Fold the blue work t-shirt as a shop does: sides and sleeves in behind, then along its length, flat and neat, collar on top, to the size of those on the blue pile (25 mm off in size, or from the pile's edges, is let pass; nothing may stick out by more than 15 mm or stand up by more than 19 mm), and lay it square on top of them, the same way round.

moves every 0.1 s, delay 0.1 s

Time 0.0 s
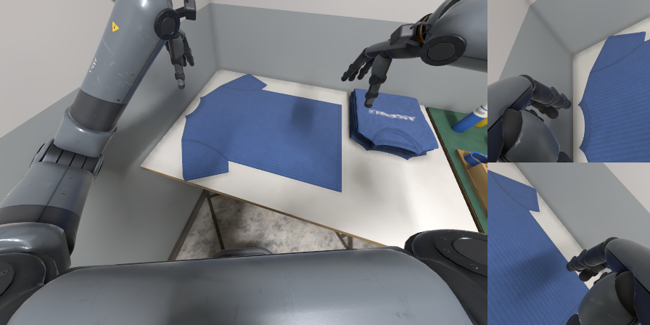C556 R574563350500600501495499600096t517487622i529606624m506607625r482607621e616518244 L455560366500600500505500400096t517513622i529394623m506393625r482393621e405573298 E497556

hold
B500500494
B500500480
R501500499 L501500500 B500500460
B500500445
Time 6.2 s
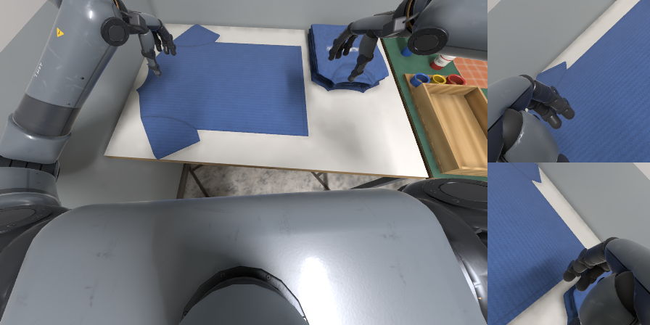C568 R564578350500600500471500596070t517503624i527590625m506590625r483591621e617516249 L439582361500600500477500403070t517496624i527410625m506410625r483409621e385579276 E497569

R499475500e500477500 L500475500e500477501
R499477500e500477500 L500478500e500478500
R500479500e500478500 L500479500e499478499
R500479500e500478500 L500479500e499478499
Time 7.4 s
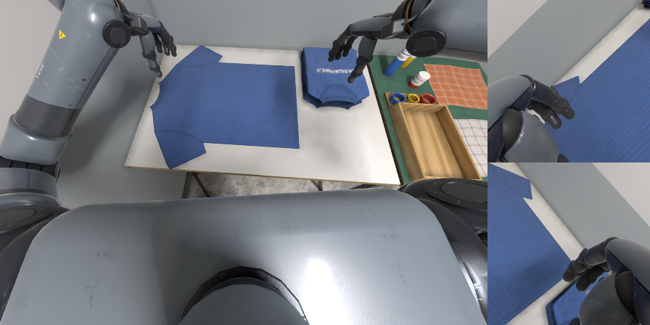C568 R564579350500600500471500596070t517503624i527590625m506590625r483591621e617516249 L439583361500600500477500403070t517496624i527410625m506410625r483409621e385579276 E497569

L499499500
hold
L499501500
L500506498500501499500
L500514496500503499500e502511492
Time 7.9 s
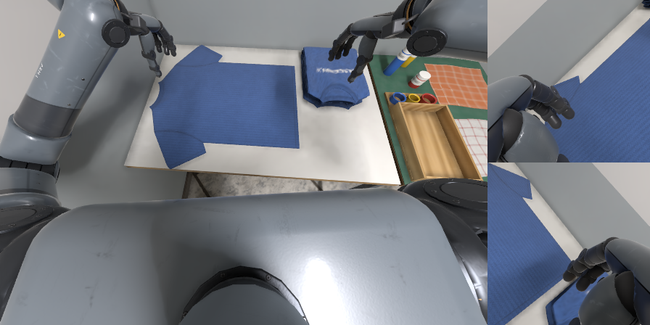C568 R564579350500600500471500596070t517503624i527590625m506590625r483591621e617516249 L439583361500600500477500403070t517496624i527410625m506410625r483409621e384579275 E497569

L500523493500504499500e504519486
L499532491499505498500e506524481
L499539487499505498500e507527474
L498543483499505498500e509529468
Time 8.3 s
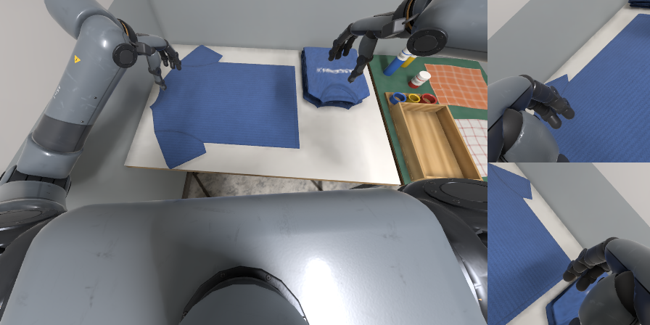C568 R564578350500600500471500596070t517503624i527590625m506590625r483591621e617516249 L439594358502600499471500404070t517496624i527410625m506410625r483409621e386586270 E497569

L497547479500505498500e512531462
L494549476500505498500e514530456
L492549472500504498500e517527451
L490548469501502499500e519523447
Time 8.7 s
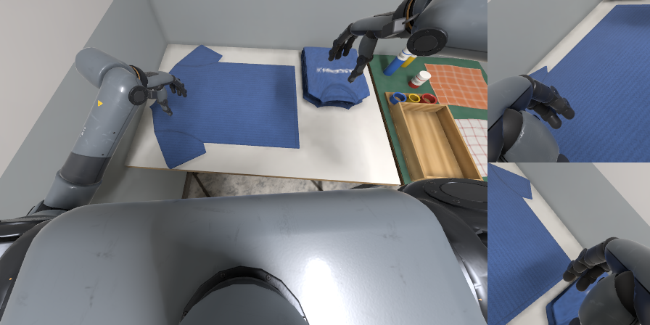C568 R564578350500600500471500596070t517503624i527590625m506590625r483591621e617516249 L437615348505600499464501407070t517496624i527410625m506410625r483409621e391599253 E497569

L487545466e520518445
L486541465e521512448
L485537465500500502500e521507450
L485532466500499503500e521503455
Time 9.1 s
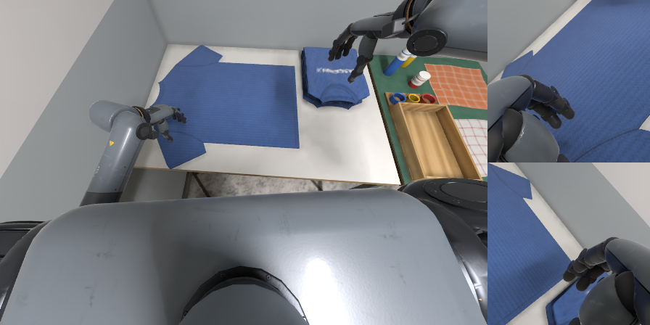C568 R564579350500600500471500596070t517503624i527590625m506590625r483591621e617516249 L431634334506600500463502407070t517496624i527410625m506410625r483409621e399607230 E497569

L486526469500498503500e519500460
L488521474500498503500e516498468
L490515480500499503500e513498476
L493509486e509498485
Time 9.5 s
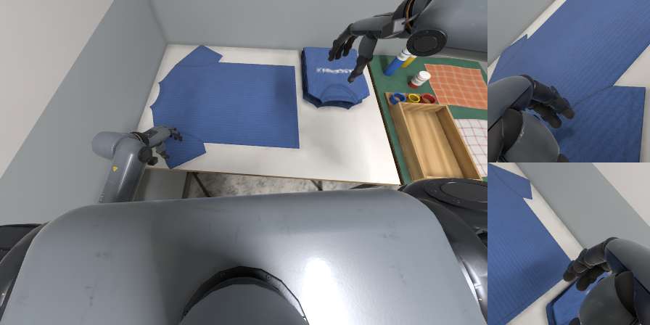C568 R564579350500600500471500596070t517503624i527590625m506590625r483591621e617516249 L425645321501600500465501406070t517496624i527410625m506410625r483409621e407607213 E497569

L497504493
L499502498
hold
L500500500
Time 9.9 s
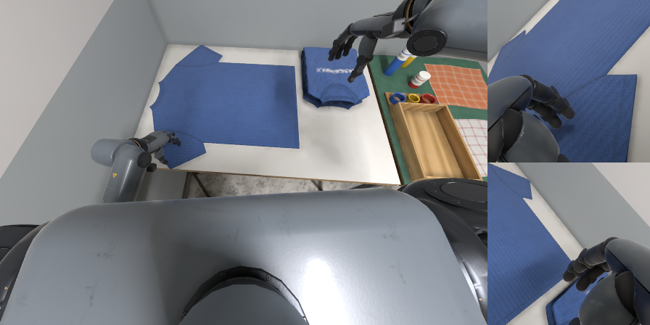C568 R564579350500600500471500596070t517503624i527590625m506590625r483591621e617516249 L424646318500600500465500406070t517496624i527410625m506410625r483409621e409607208 E497569

hold
R499503499 Lt500502500i500498500m500498500r500499500
R498510499500498500500
R497518498500496500500t500501500i500501500r500499500 Lt500501500i500500499m500499500r500499500
R496522498500495500500t500505500i500499500m500498500 Lr500501500
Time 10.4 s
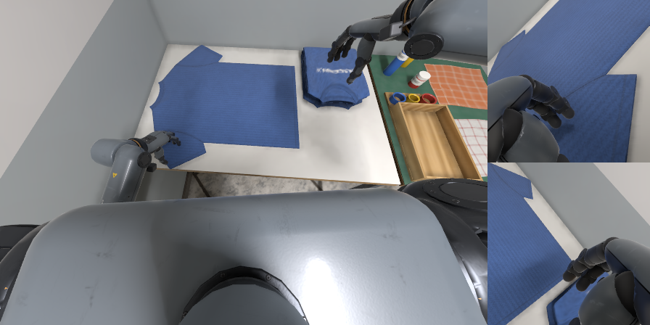C568 R564580350500600500470500595070t517503624i527590625m506590625r483591621e617516249 L424646318500600500465500406072t517498624i528409625m506409625r483409621e409607208 E497569

R495525497500495500500t500502500i500498500r500498500 Lt500498500i500502500m500502500r500502500
R494528496500494500500t500506500m500498500r500498500 Lt500496500i500502501
R494530495500494500500t500501500i500500499 Lt500501500
R493532495500493500500t500501500r500497500 L500501500t500501500i500501500r500502500
